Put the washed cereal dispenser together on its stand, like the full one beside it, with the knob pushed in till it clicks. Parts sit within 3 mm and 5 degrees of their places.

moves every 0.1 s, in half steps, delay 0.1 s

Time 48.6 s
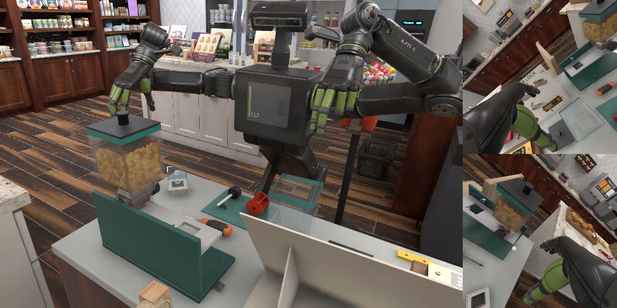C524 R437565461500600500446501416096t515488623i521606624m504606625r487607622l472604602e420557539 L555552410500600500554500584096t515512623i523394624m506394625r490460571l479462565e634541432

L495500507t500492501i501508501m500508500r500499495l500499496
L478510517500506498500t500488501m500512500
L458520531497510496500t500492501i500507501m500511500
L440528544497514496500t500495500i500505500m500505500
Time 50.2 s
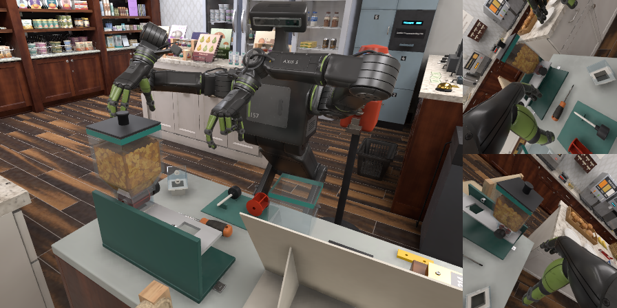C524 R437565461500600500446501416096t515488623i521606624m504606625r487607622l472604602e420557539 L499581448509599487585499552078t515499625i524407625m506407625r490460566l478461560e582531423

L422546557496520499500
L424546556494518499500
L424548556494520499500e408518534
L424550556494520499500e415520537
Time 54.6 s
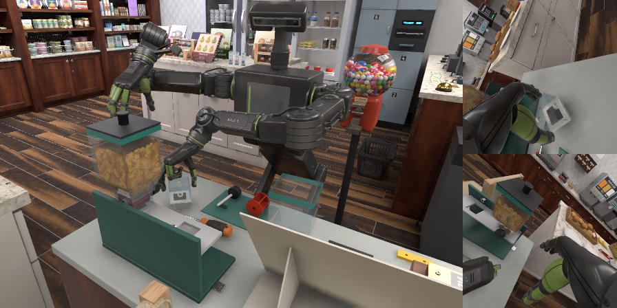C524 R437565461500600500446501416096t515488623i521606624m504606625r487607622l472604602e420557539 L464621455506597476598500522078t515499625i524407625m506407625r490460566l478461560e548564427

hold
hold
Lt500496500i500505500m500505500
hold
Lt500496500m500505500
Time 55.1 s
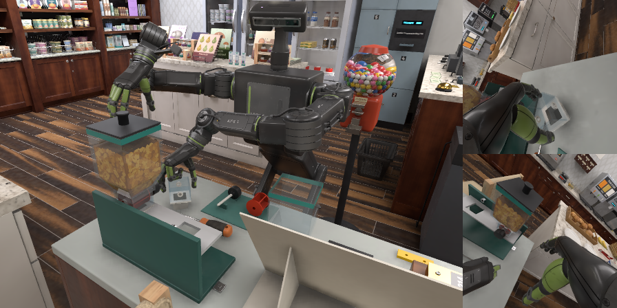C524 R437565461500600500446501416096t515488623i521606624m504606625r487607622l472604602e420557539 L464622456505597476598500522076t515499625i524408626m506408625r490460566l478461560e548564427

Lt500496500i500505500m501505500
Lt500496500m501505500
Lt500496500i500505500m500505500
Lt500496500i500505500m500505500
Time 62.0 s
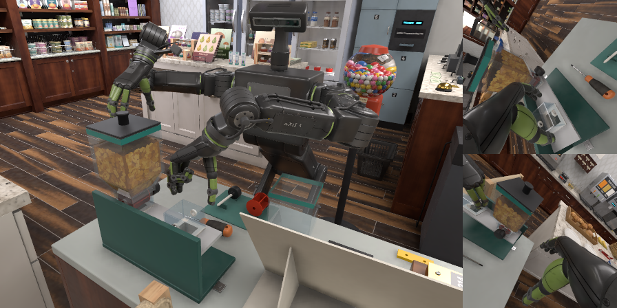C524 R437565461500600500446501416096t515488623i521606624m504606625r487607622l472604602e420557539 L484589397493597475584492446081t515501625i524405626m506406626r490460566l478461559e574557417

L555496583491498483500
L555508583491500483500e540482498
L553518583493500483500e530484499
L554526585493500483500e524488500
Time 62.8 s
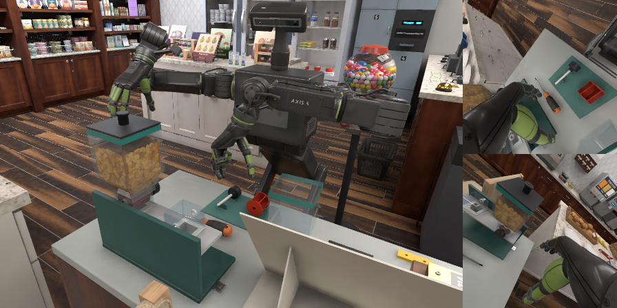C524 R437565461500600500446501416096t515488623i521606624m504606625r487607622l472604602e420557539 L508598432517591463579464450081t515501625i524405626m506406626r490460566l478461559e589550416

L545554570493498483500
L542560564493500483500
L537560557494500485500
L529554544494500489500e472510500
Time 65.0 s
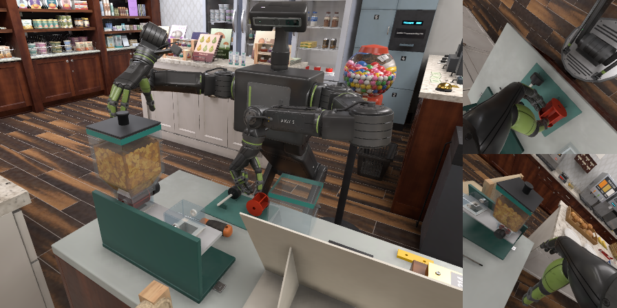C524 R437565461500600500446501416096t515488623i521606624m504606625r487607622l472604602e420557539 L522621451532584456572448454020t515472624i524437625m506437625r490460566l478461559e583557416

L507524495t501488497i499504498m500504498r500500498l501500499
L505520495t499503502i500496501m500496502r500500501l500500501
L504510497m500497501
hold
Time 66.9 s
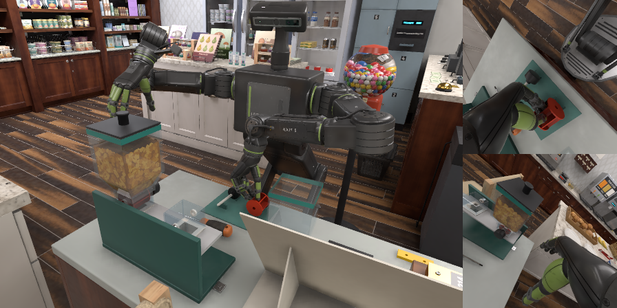C524 R437565461500600500446501416096t515488623i521606624m504606625r487607622l472604602e420557539 L523627449531584456572449454001t515462625i524446626m507446626r490460566l479461559e585560415

L499476496502500502500t501490496i498504498m499502498r500500498l500500498
L494460487505500505500t502485494i498507497m499505497r500500497
L486446476505500509500m499506497l501500497
L478438465506500511500t502486495i498508497m500507497r500500497
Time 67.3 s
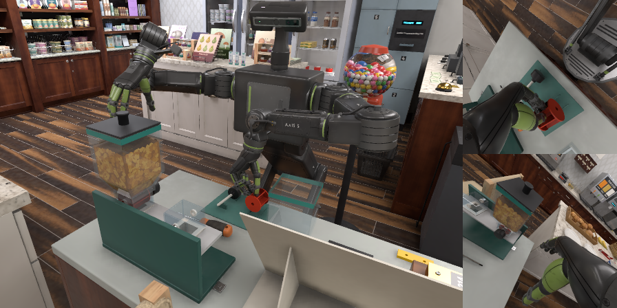C524 R437565461500600500446501416096t515488623i521606624m504606625r487607622l472604602e420557539 L521621447529586458573452452000t514460624i524447626m506446625r490460564l478460558e586558415

L473434454508500513500r500500497l501499498
L467432446510500515500r500500497l500500498e525482502
L467436442510500515500r500500497l500500498e515482504
L465438441510500515500
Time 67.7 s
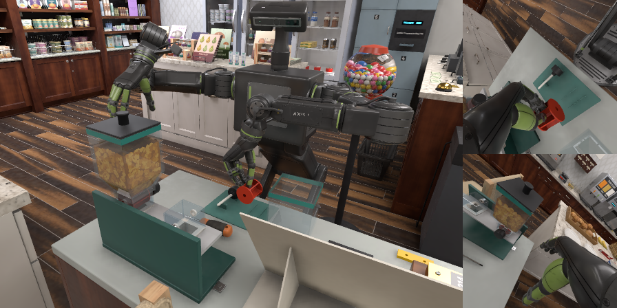C524 R437565461500600500446500416096t515488623i521606624m504606625r487607622l472604602e420557539 L514607437520591464578463450000t514460624i523448626m507446625r490460561l479460555e592554416

L463438441511500517500r500499497l500499498
L462440439509498517500
L462444439508498515500
L462446439508500515500r499499498l500499498
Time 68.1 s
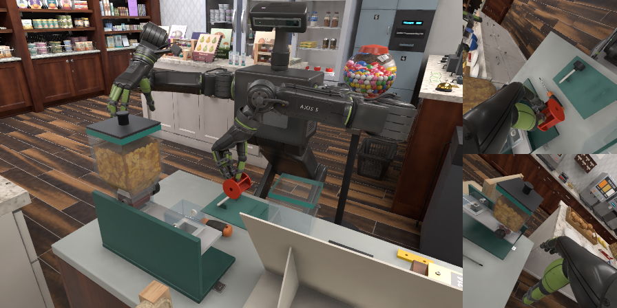C524 R437565461500600500446501416096t515488623i521606624m504606625r487607622l472604602e420557539 L505594424509595471582476448000t514460624i523448626m507446625r490459558l479459553e593553416

L460446435509500517500
L460448435509500517500e468492501
L460450435511500517500r500498499
L459456433509500517500
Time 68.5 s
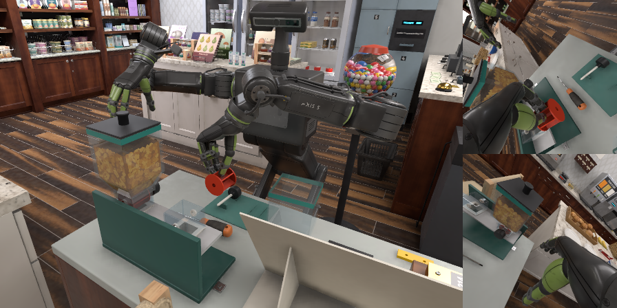C524 R437565461500600500446500416096t515488623i521606624m504606625r487607622l472604602e420557539 L495583410498598478584490446000t514460624i523448626m507446625r490458556l478458551e588552416

L459464431508500515500
L459474433508500515500
L460488439506498515500
L468504448506498513500
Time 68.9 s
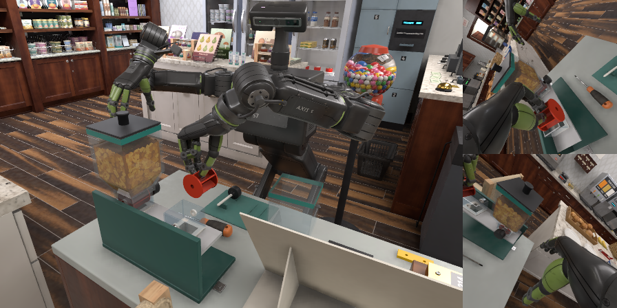C524 R437565461500600500446501416096t515488623i521606624m504606625r487607622l472604602e420557539 L485576395486598486584504446000t514460624i523448626m507446625r490457556l478458551e576552417

L478518463506500511500
L488518478503500508500
hold
L504500499498498502500
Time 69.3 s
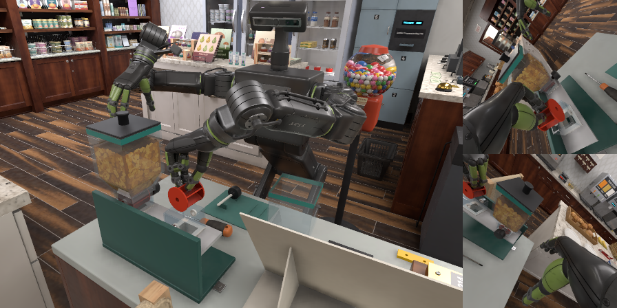C524 R437565461500600500446501416096t515488623i521606624m504606625r487607622l472604602e420557539 L480580388480597490584512447000t514460624i523448626m507446625r490457556l478458551e567555419

hold
hold
hold
L498500502500498500500
L494504503500494500500
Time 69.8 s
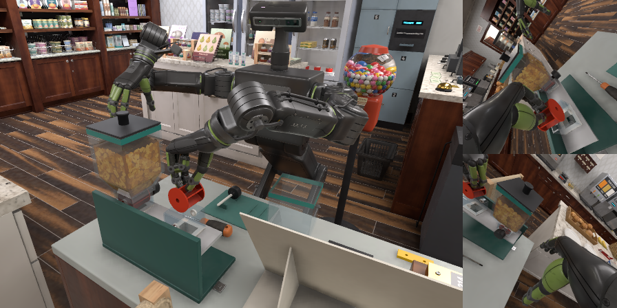C524 R437565461500600500446500416096t515488623i521606624m504606625r487607622l472604602e420557539 L481580388479597489584512447000t514460624i523448626m507446625r490457556l478458551e568555419

L494510503502494500500
L498514502502494500500
L498518502e506502499
L500520502e506502499
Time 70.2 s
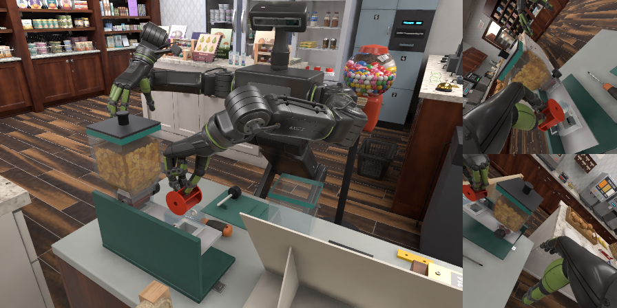C524 R437565461500600500446501416096t515488623i521606624m504606625r487607622l472604602e420557539 L479582388480597489586512451000t514460624i523448626m507446625r490457556l478458551e568557419

L502520502e500514498
L502524502e502520500
L502528502
L504526501
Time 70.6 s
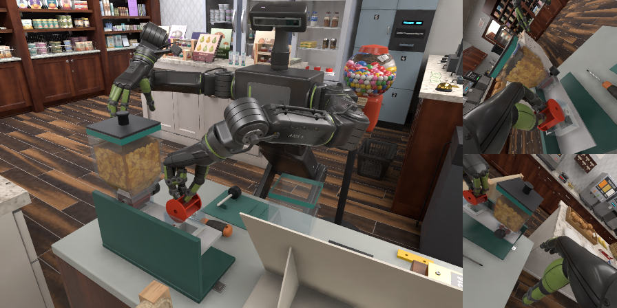C524 R437565461500600500446501416096t515488623i521606624m504606625r487607622l472604602e420557539 L479588388480597489586512451000t514460624i523448626m507446625r490457556l478458551e569559418

L504526501
L502524502
L502520502
L502516502
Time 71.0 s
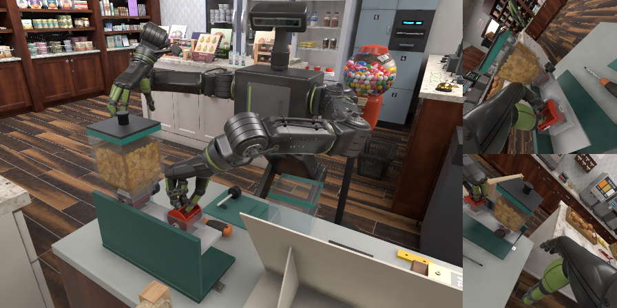C524 R437565461500600500446501416096t515488623i521606624m504606625r487607622l472604602e420557539 L479594388480597489586512451000t514460624i523448626m507446625r490457556l478458551e570562418

L502508502
hold
hold
hold
Ri501500500r500492501l500499501
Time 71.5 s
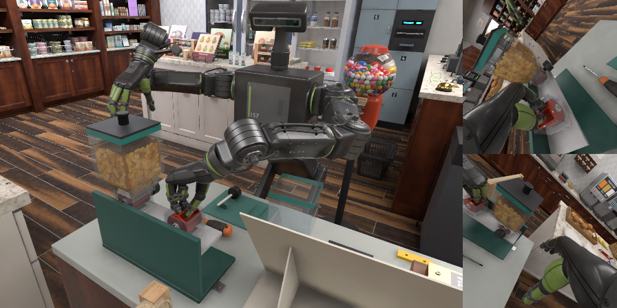C524 R437565461500600500446500416096t515488623i521606624m504606625r487607622l472604602e420557539 L479596388480597489586513451000t514460624i523448626m507446625r490457556l478458551e571564417

Ri502500500m501500500r500462496l502480507
Ri502500500m502500500r502437471l505448498
Rm502500500r502447450l507438471
Rr502474451l505459452
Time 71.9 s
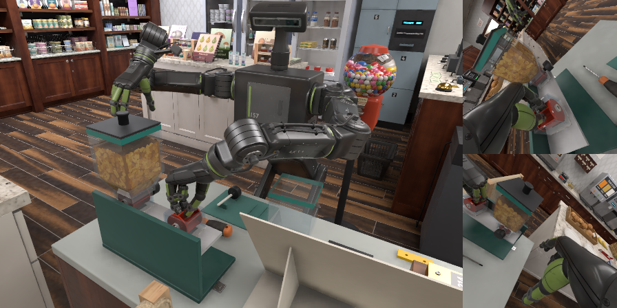C524 R437565461500600500446501416096t515488623i523605624m505606625r488553606l475565607e420557539 L479596388480597489586512451000t514460624i523448626m507446625r490457556l478458551e571564417

Rr501495473l502486462
Rl500500482
hold
R510502500500504498500t500511501i501485501m500488500r500501498 Lt501493498i499504499m499504498
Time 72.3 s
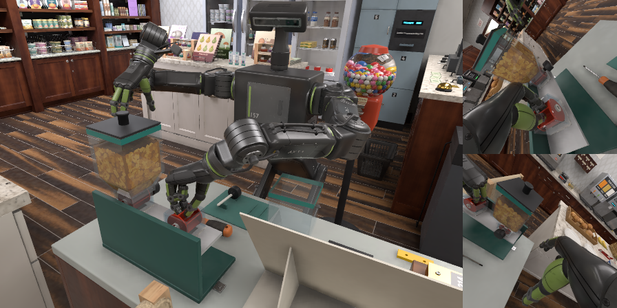C524 R437565461500600500446501416096t515488623i523606624m506606625r490540567l478538561e420557539 L479596388480597489586512451000t514460624i523448626m507446625r490457556l478458551e571564417

R523510503497512496500t500512501r500501499 Lt501500500i500501500m500501500
R537520504497520496500t500513501i500487500m500488500e502488498 Lt500502500i500498500m500498500
R547528505497526494500t500512500i500489500m500488500e502474502 Lt500504500i500496500m500495500
R554530506495530493500t500513500i500495500m500488500e504472497 L502492502t500505500i500489501m500493500r500501502l500501501
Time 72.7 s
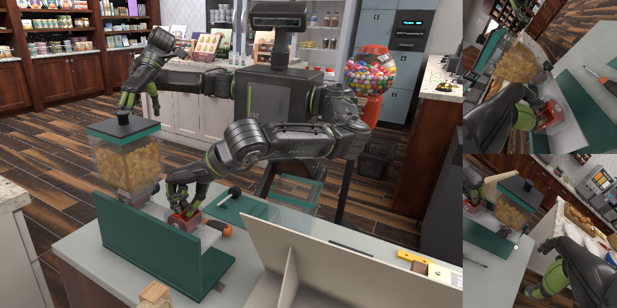C524 R443568462503600499437501422075t515501624i524589625m506593625r490540566l478539560e420556538 L479596388480597489586512451002t514462624i523447626m507445625r490457556l478458551e571564417

R557534505495534491500t500505500i500495500m500494500e506470489 L502480502t501505500i500493500m500495500r500504504l501503503
R560534507493534491500t500504500i500497500m500495500e511466480 L504464501t501502500m500498500r500501505l501502505
R562536507493534493500t500503500m500498500r500500499l501501499e512464474 L509454503i500501499r500501503
R562536507493534493500t501513499i499494500m500493499r500500498l501501498e517462467 L523450505502500502500r500499505l500500502
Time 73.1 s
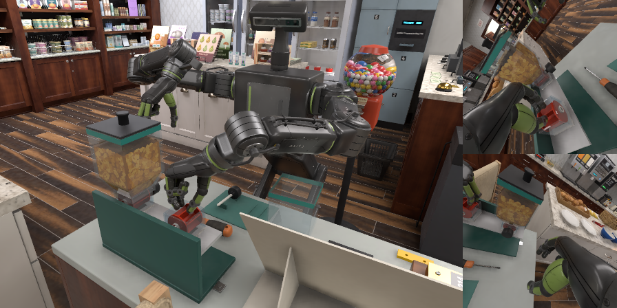C524 R455576463508599492420502440058t515510624i524583625m506583625r490540566l478539560e421549537 L479591388480597489586512451013t515467624i523439626m507439625r490459560l479461555e570562418

R562536507493534493500t500503500i500498500m500498500r500500499l500500499e522460460 L544452507507500503500l500500502
R562536507493534493500t500498500i500501500m501500500r500500501e526458456 L564458510509498503500
R562536507491534493500i500502500m500502500r500500501l500500501e533454450 L581466514511500504500r500500502l500500502
R562538507491536493500e540454445 L593472514513500506500
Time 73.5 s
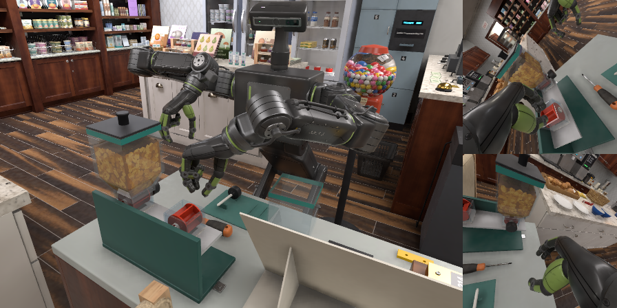C524 R468585464509598485407503463051t515514624i524581626m506580625r490540566l478539559e426540528 L490582390478597493586516452012t515467624i523440626m506440625r490459564l478461557e579559416

R560540507491536495500t500499500e549454440 L597480515513500506500r500501501l501500502
R558540507491534495500e557454439 L600484517513500504500r500501501
R558538507491534495500e567454435 L600486517513500504500
R558540509491536495500e570468430 L598486517513502506500
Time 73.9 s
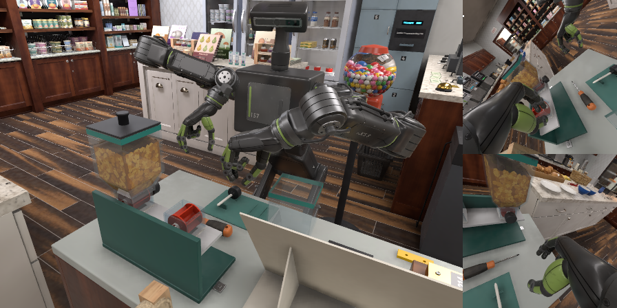C524 R481594465507597475401505488054t515512624i523581626m506581625r490540566l479539560e437530515 L511578393474596502586524454012t515467624i523440626m506440625r490460566l479461559e599561416

R558542509490536498500e570494427 L598490519513502504500
R558542507490534498500e566514427 L596490518513500504500
R556542508490534498500 L592490518513500504500
R554544508490536498500 L579490516511500504500
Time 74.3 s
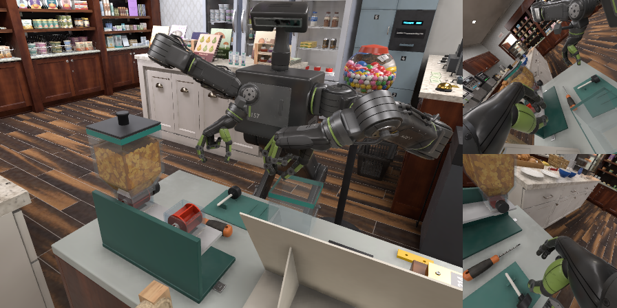C524 R493604466501594467401506515054t515512624i523581626m506581625r490540566l479539560e452527500 L532576397470595511584532457012t515467624i523440626m506440625r490460566l479461559e618564420

R552546510490536500500e561552434 L565494512509502503500
R550546508490534502500e549578438 L542494510
R546548507490532500500e540596447 L517496505502500500500
R535544507492528499500e533590463
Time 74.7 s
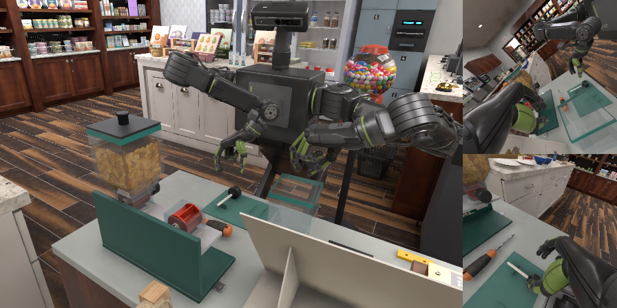C524 R504614467490592461408507539054t515512624i523581626m506581625r490540566l479539560e465539485 L545575399468593516583536458012t515467624i523440626m506440625r490460566l479461559e629565425

R527538506494524501500e528576473 Le502496500
R517524505496516501500e520556485
R507508503e509526495
R500500502e500508498
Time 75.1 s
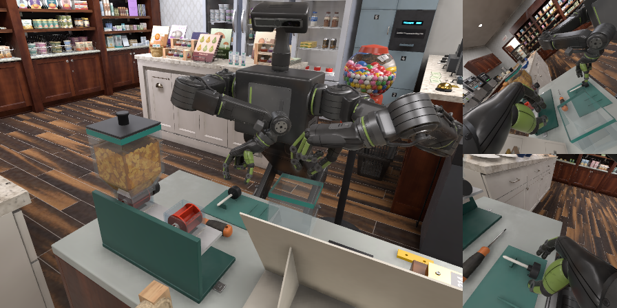C524 R509621467484590460415508553054t515512624i523581626m506581625r490540566l479539560e471555479 L545575399468593516584536458012t515467624i523440626m506440625r490460566l479461559e629565425

Re502498500
hold
hold
hold
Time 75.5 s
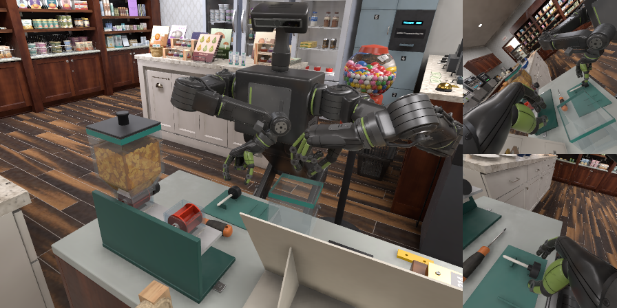C524 R509621467484590459415509552054t515512624i523581626m506581625r490540566l479539560e471556479 L544575399468593516584536458012t515467624i523440626m506440625r490460566l479461559e629565425

hold
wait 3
L497498505
R498500502
hold
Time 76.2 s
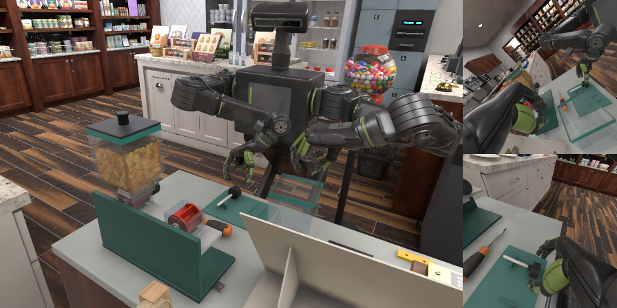C524 R509621467484590459415509552054t515512624i523581626m506581625r490540566l479539560e471555479 L544575399468593516584536458012t515467624i523440626m506440625r490460566l479461559e629565425

hold
R500498502
hold
R497508505e498514498
R495518505498500500500e494532499
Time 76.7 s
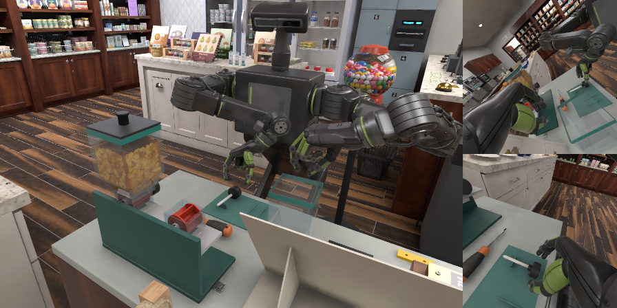C524 R509621467484590459415509552054t515512624i523581626m506581625r490540566l479539560e471556479 L544575399468593516584536458012t515467624i523440626m506440625r490460566l479461559e629565425

R492528503e492546499
R493532505e494544501 Le500504500
R495532505498502500500e498532500 Le500502500
R497530505e500530500 L501498504
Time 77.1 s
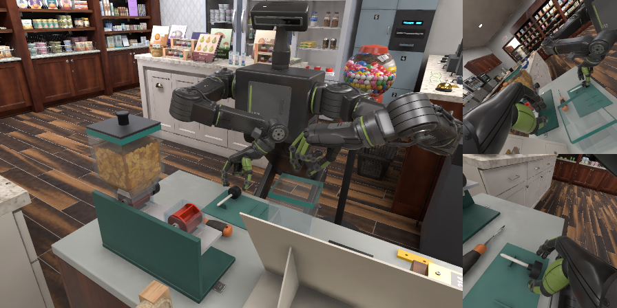C524 R508628468484590459415509553054t515512624i523581626m506581625r490540566l479539560e469564479 L544575399468593516584536458012t515467624i523440626m506440625r490460566l479461559e630564426

R498522502500500500500e500524502
R500518502e502522502 Le502500498
R500510502
hold
